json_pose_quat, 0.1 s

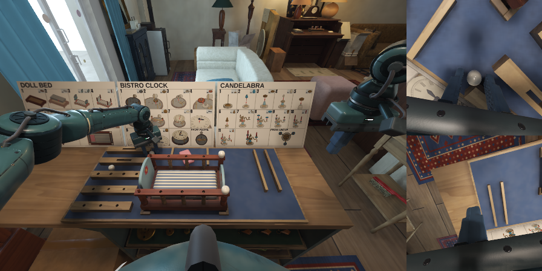R 400 -332 265, 0 0 -100, 2 100 0, 0. L 602 230 30, 0 0 -100, -50 87 0, 35. Base. Head 0 41. Camera 113 0 560, 75 0 -66, 0 -100 0
{"right": {"position": [0.400, -0.332, 0.265], "rotation": [0.002, -0.008, -1.000, 0.001], "gripper": 0.000}, "left": {"position": [0.602, 0.230, 0.030], "rotation": [0.002, -0.260, 0.966, 0.001], "gripper": 0.035}, "base": [0.000, 0.000, 0.000], "head": [-0.001, 0.721]}

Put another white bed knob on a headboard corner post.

{"left": {"gripper": 0.000}, "head": [-0.003, 0.719]}
